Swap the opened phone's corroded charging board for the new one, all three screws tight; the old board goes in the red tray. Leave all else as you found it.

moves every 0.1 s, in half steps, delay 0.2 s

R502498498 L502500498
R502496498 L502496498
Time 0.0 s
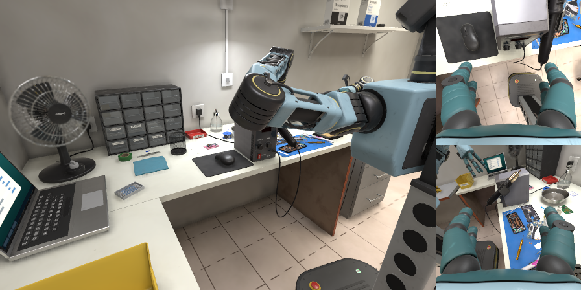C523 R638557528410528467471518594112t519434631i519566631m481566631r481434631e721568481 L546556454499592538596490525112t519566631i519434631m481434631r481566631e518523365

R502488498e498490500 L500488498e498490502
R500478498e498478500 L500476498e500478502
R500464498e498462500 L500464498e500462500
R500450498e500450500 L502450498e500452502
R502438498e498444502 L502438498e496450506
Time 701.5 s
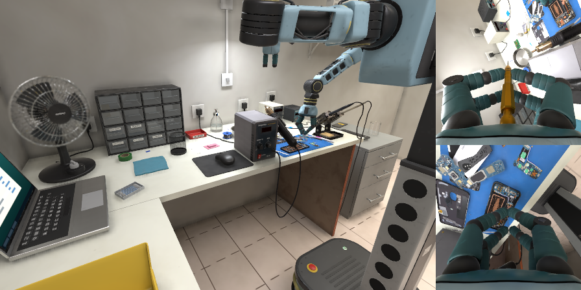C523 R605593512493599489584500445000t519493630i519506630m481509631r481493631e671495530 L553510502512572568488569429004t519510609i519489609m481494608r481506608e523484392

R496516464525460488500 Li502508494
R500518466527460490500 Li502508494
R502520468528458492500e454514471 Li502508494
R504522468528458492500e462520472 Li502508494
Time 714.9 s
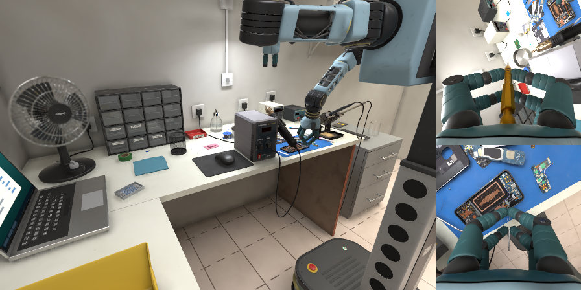C523 R605601504502598521600500492000t519493630i519506630m481509631r481493631e657501521 L553510502512572568488569429004t519510609i519489609m481494608r481506608e523483392

Li502508494
Li502508494
Li502508494
Li502508494
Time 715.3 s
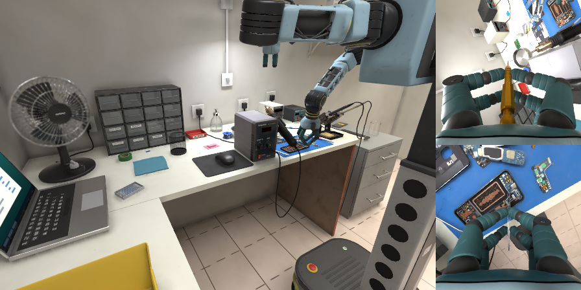C523 R605602504502598521600500492000t519493630i519506630m481509631r481493631e657501521 L553510502512572568488569429004t519510609i519489609m481494608r481506608e523483392

Li502508494
Li502508494
Li502508494
Li502508494
Li502508494
Li502508494
Li502508494
Li502508494
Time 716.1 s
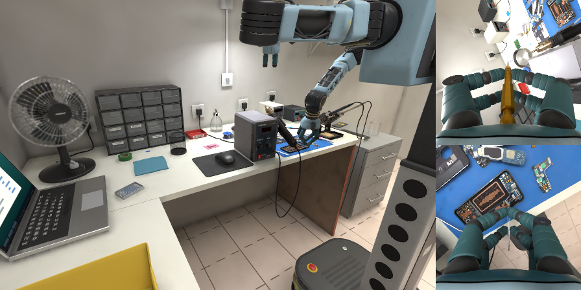C523 R605602504502598521600500492000t519493630i519506630m481509631r481493631e657501521 L553510502512572568488569429004t519510609i519489609m481494608r481506608e523483392

Li502508494
Li502508494
Rt500501500m500496499r500504499 Li502508494
Ri500498499r500503499 Li502508494
Ri500499499m500497499 Li502508494
Rr500503499 Li502508494
Rt500501500i500499500 Li502508494
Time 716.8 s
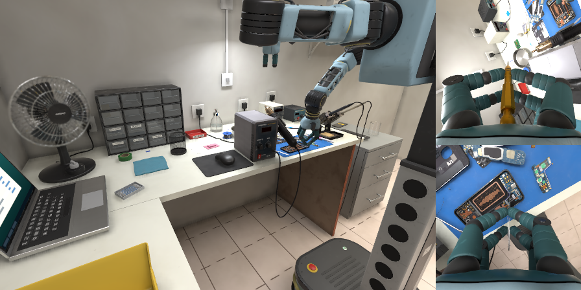C523 R605602504502598521600500492000t519492631i519506630m481509631r481493631e657501521 L553510502512572568488569429004t519510609i519489609m481494608r481506608e523483392

Li502508494
Ri500499500m500498499r500502499 Li502508494
Li502508494
Li502508494
Li502508494
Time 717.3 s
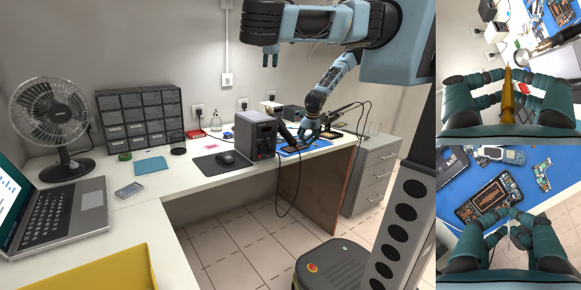C523 R605602504502598521600500492000t519492631i519507631m481509631r481492631e657501521 L553510502512572568488569429004t519510609i519489609m481494608r481506608e523483392

Li502508494
R504498498 Li502508494
Li502508494
R504496496 Li502508494
R502494494 Lt500495497i502508494
R501490492 Li502508494
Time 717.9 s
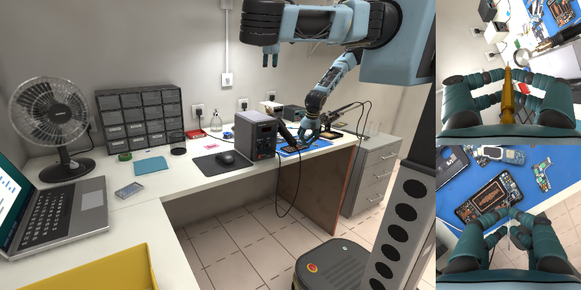C523 R605601504502598521600500492000t519492631i519507631m481509631r481492631e657501521 L553510502512572568488569429004t519510609i519489609m481494608r481506608e523483392

R501486490 Li502508494
R501484490 Li502508494
R502486494 Li502508494
Li502508494
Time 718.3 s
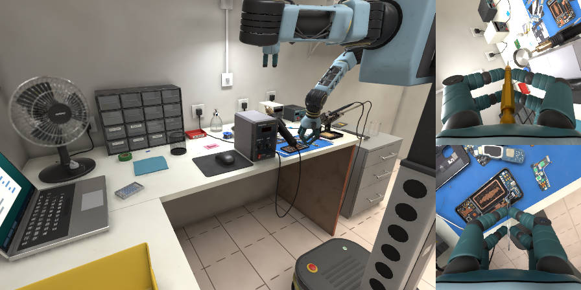C523 R605600503502598521600500492000t519492631i519507631m481509631r481492631e657500521 L553510502512572568488570429004t519510609i519489609m481494608r481506608e523483392

Li502508494
Li502508494
Li502508494
Li502508494
R502496498t500503499i500496498m500494498r500506498 Li502508494
R502488498t500503498i500495497m500493497r500507497 Li502508494
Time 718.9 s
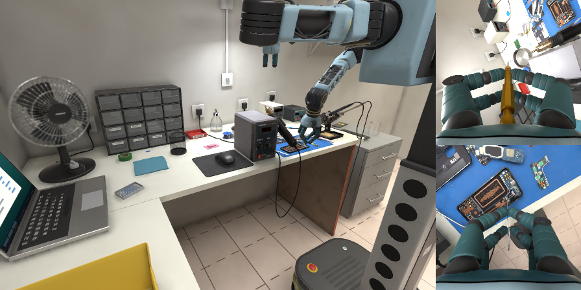C523 R605599503502598521600500492000t519492631i519507631m481509631r481492631e657499522 L553510502512572568488569429004t519510609i519489609m481494608r481506608e523483392

R506470500 Li502508494
R512440503t500502499i500497499m500496498r500504498 Li502508494
R521412511498506500500 Li502508494
R530390524494520502500 Li502508494
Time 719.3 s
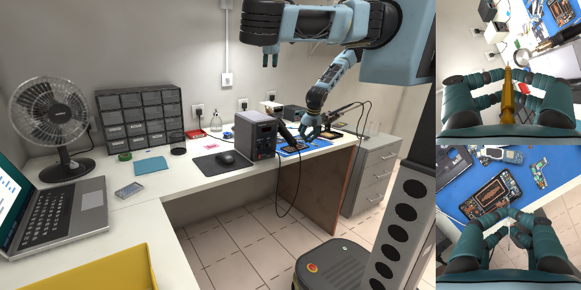C523 R605595503502598521600500492000t519493630i519506630m481508631r481493631e658497523 L553510502512572569488570429004t519510609i519489609m481494608r481506608e523483392

R539382538488542507500 Li502508494
R548382553481568509500 Li502508494
R552386565475588514500e623444542 Li502508494
R555390573471602516500e637452535 Li502508494
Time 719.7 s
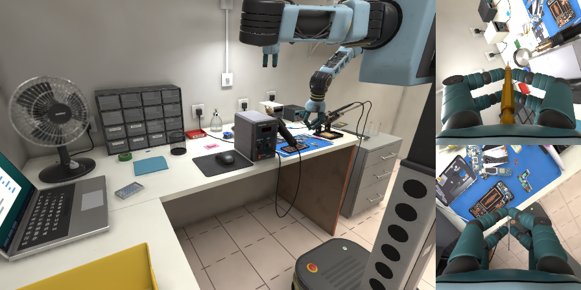C523 R610578507502599516597503474000t519493630i519506630m481509631r481493631e669486530 L553510502512572569488570429004t519510609i519489609m481494608r481506608e523483392

R555392575471608520500e640460523 Li502508494
R557392574473610524500e647464510 Li502508494
R557392574476610528500e646468496 Li502508494
R559392574482612531500 Li502508494
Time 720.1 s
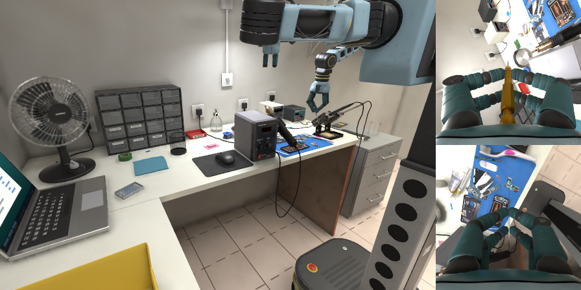C523 R619561519496600501567504426000t519493630i519506630m481509631r481493631e691479534 L553510502512572569488570429004t519510609i519489609m481494608r481506608e523483392

R559392572486612533500 Li502508494
R559392570490612535500 Li502508494
R559392570496610536500 Li502508494
R559394568502610536500 Li502508494
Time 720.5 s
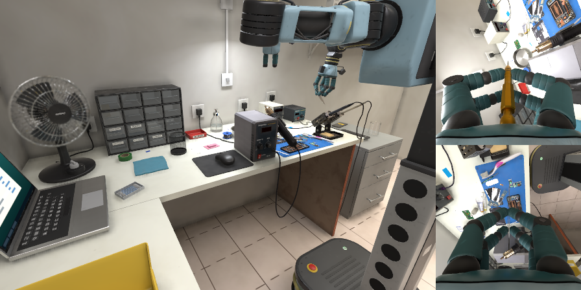C523 R627543530478597501512504401000t519493630i519506630m481509631r481493631e715475531 L553510502512572569488570429004t519510609i519489609m481494608r481506608e523484392

R557394568508610534500e591484452 Li502508494
R555394569514610533500 Li502508494
R553394569518610531500 Li502508494
R553394569520612531500 Li502508494
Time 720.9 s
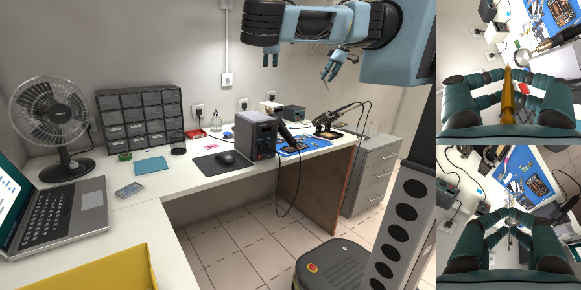C523 R636527542466591522454504411000t519493630i519506630m481509630r481493631e731473523 L553510502512572568488570429004t519510609i519489609m481494608r481506608e523484392

R546406559520600527500 Li502508494
R533434540515568519500 Li502508494
R517466521509536509500 Li502508494
Li502508494
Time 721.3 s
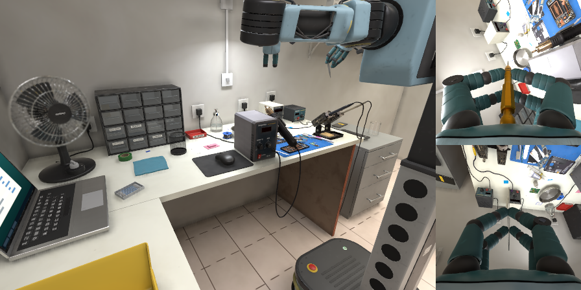C523 R643513551471584546417501445000t519493630i519506630m481509630r481493631e735472520 L553510502512572568488569429004t519510609i519489609m481494608r481506608e523484392

Li502508494
Li502508494
Li502508494
L520510505492502503500i502508494
L555532516474506508500i502508494
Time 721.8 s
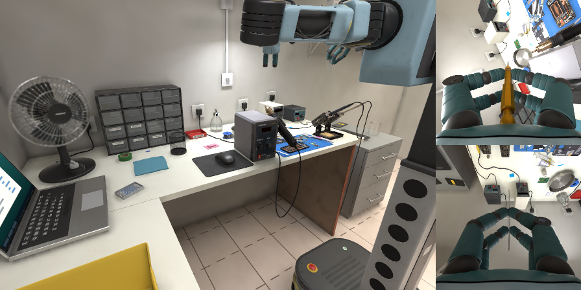C523 R644510553473582551411500453000t519493630i519506630m481509630r481493631e735471520 L553510502512572568488569429004t519510609i519489609m481494608r481506608e523484392

L590554530461510511500i502508494
L611568539451512513500i502508494
L617574542449512513500i502508494
L615580539451510513500i502508494e528510687
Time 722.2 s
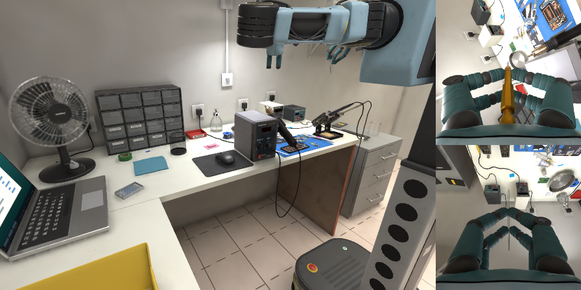C523 R644510553474582551411500454000t519493630i519506630m481509630r481493631e735471520 L561516505511581558483559421004t519510609i519489609m481494608r481506608e521486410

R502498496 L611588535457510513500i502508494
L604594529461510513500i502508494
L598602528465510510500i502508494
L594606528467508510500i502508494
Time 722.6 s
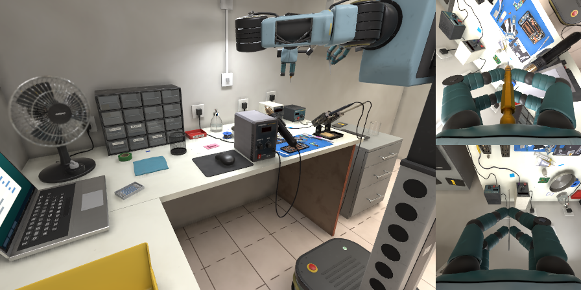C523 R644510553474582551411500454000t519493630i519506630m481509630r481493631e735471520 L577527510509593536476537410004t519510609i519489609m481494608r481506608e524487432

L590608530468508508500i502508494
L588610528470508508500i502508494
L582610525472508506500i502508494
L572610521478506505500t500495496i502508494
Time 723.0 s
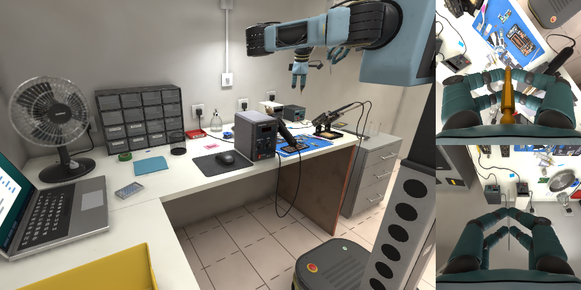C523 R644510553474582551411500454000t519493630i519506630m481509630r481493631e735471520 L594546516504599514469515406004t519510609i519489609m481494608r481506608e538493456

L557610516484504503500i502508494
L543608511490502503500i502508494
L530608506i502508494
L520606505i502508494
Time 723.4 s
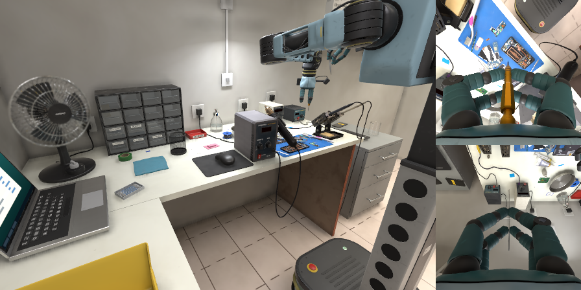C523 R644510553473582551411500454000t519493630i519506630m481509630r481493631e735471520 L605564519500600501466501406004t519510609i519489609m481494608r481506608e551501466

L516606503i502508494
L512606503i502508494
L512604503i502508494
L512604503i502508494
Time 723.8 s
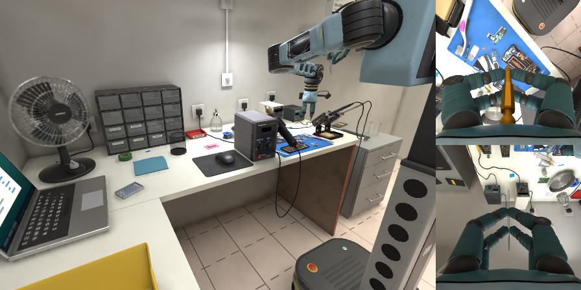C523 R644510553473582551411500453000t519493630i519506630m481509630r481493631e735471520 L609581520499600499465499406004t519510609i519489609m481494608r481506608e558508468

L510598501i502508494
L508586499i502508494
L504568500i502508494
L502548498i502508494
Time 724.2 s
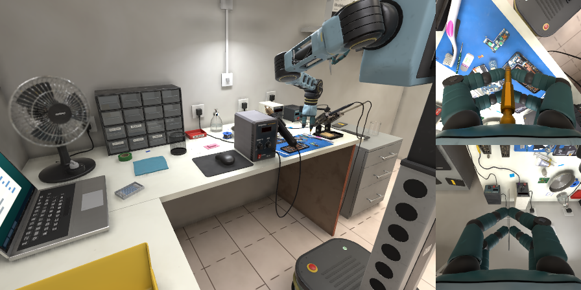C523 R644510553473582551411500453000t519493630i519506630m481509630r481493631e735471520 L611595521499600499465499406004t519510609i519489609m481494608r481506608e563514468

L500534498i502508494
L498524498i502508494
L498518498i502508494
Li502508494
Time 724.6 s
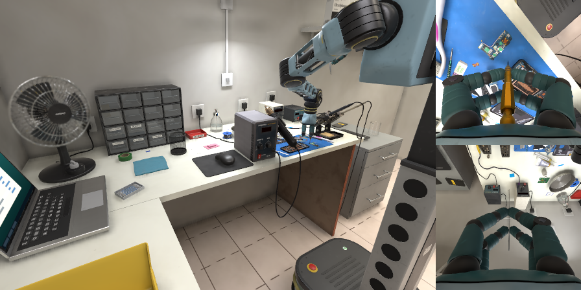C523 R644510553473582551411500453000t519493630i519506630m481509630r481493631e735471520 L612605521500600499465499406004t519510609i519489609m481494608r481506608e568518467

Li502508494
Lt500495497i502508494
Li502508494
Li502508494
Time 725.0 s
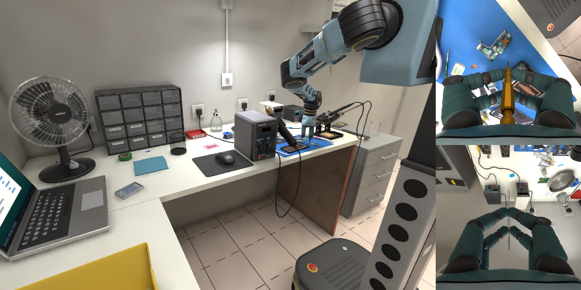C523 R644510553473582551412500453000t519493630i519506630m481509630r481493631e735471520 L612607521500600500465500406004t519510609i519489609m481494608r481506608e568519467

L500500498i502508494m500505496r500495496
L500490496t500496497i502507495m500505497r500496497
L498480494i502506495m500504497
L489476483t500496498i502506496r500497498
L480478471i503506496m500504498
L476490468t500497498i503506496
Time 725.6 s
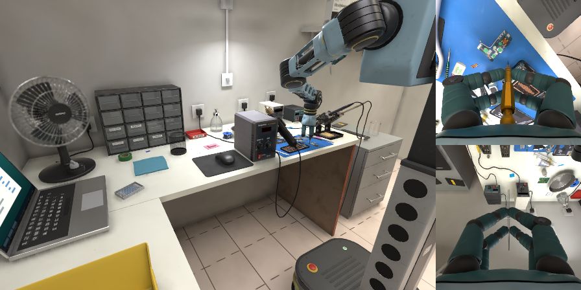C523 R644510553473582551412500453000t519493630i519506630m481509630r481493631e735471520 L612605521500600500465500406004t519510609i519489609m481494608r481506608e567518467

L480500471i503506496m500503498
L487506481i503506496
Li503506496
Li503506496r500497498
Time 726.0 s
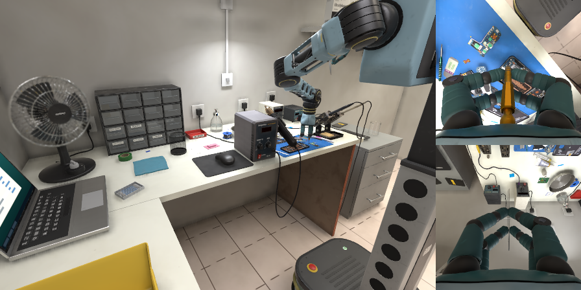C523 R644510553473582551412500453000t519493630i519506630m481509630r481493631e735471520 L609604517500600500465500406005t519510609i519489609m481494608r481506608e562517465

Li503505496
Li503505496
Li503505496
Li503506496
L500502496i503506496
Li503506496
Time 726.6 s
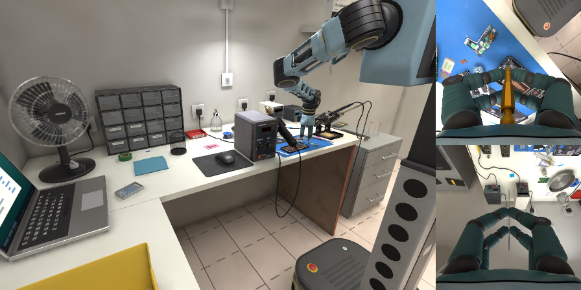C523 R644510553473582551411500453000t519493630i519506630m481509630r481493631e735471520 L608604516500600500465500406005t519510609i519489609m481494608r481506608e561517464

Li503506496
Li503506496
Li503505496
Li503505496
Li503506496
Li503506496
L500500498i503506496
L500502498i503505496
L500504498i503505496
L500504496i503505496
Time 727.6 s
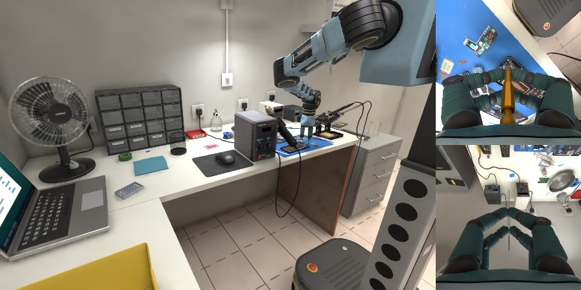C523 R644510553473582551412500453000t519493630i519506630m481509630r481493631e735471520 L608605516500600500465500406005t519510609i519489609m481494608r481506608e561518464

Li503505497
Li503505497
L498502498i503505497
Li503505497
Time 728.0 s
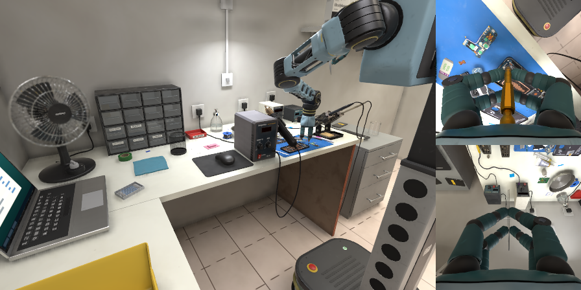C523 R644510553473582551412500453000t519493630i519506630m481509630r481493631e735471520 L608605516500600500465500406005t519510609i519489609m481494608r481506608e561518464

Li503505497
Li503505497
L500502494500476500500t500495497i502508495m500505496r500495496
L497502486500432500500i502508494m500506495
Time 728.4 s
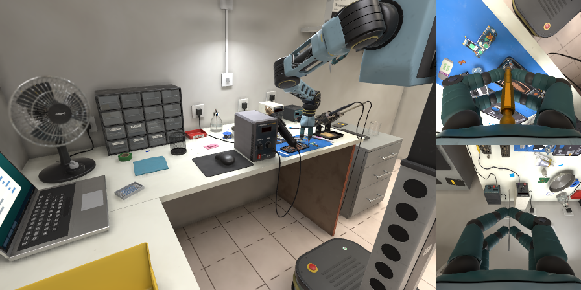C523 R644510553473582551411500453000t519493630i519506630m481509630r481493631e735471520 L608605516500600500465500406005t519510609i519489609m481494608r481506608e561518464

L499502478500390500500i502508494
L500502474500362500500i502508495r500494496e490528475
L506502474500352500500t500495496i502508494e496532472
L510502475500348500500i502508494e500534472
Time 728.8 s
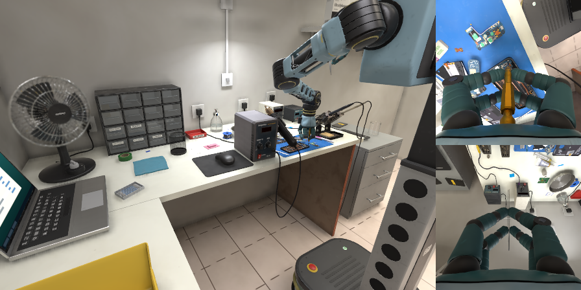C523 R644510553473582551412500453000t519493630i519506630m481509630r481493631e735471520 L608605514500600500511500401004t519510609i519489609m481494608r481506607e560520462

L515502479500346500500i502508494e506534476
L519502483500346500500t500495497i502508495
L521502487500346502500i502508495
L523502490500346502500i502508495
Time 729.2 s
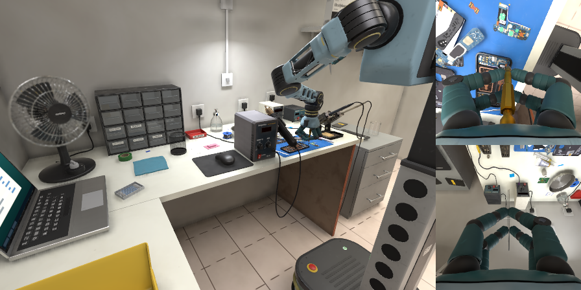C523 R644510553473582551411500453000t519493630i519506630m481509630r481493631e735471520 L610605511501600500574499433004t519510609i519489609m481494608r481506607e560523459

L524502496500346500500i502508495
L522502501500346500500i502508495
L520502507500346500500i502508494
L519502509500346500500i502508494e541534485
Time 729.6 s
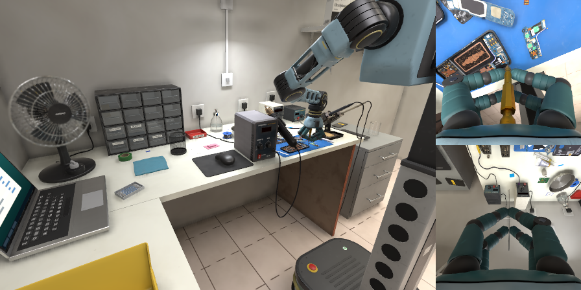C523 R644510553473582551411500453000t519493630i519506630m481509630r481493631e735471520 L613605510500600500600500510004t519510609i519489609m481494608r481506607e562528456

L517502513500346500500i502508494e545532485
L513502517500346500500i502508495e545530487
L507502520500348500500i502508495e546524491
L503502522500348500500i502508494e544522493
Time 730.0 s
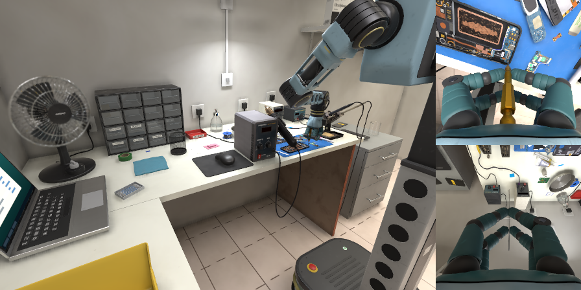C523 R644510553473582551411500453000t519493630i519506630m481509630r481493631e735471520 L617605512501600500551500586004t519510609i519489609m481494608r481506607e570534453

L497502520500346502500i502508494e534512500
L493502520500346502500i502508494e524506504
L487502519500346502500i502508494e513498509
L485502517500346500500i502508495e507496508
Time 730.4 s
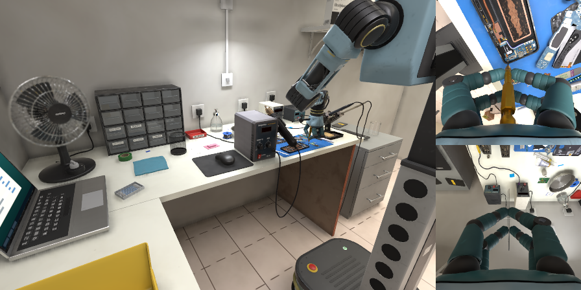C523 R644510553473582551411500453000t519493630i519506630m481509630r481493631e735471520 L617605515500600500481500598004t519510609i519489609m481494608r481506607e574537453

L481502513500346500500i502508495e502496506
L476502508500346500500i502508495e496494502
L474502504500346500500i502508494e494498498
L474502500500346500500i502508494e488498495
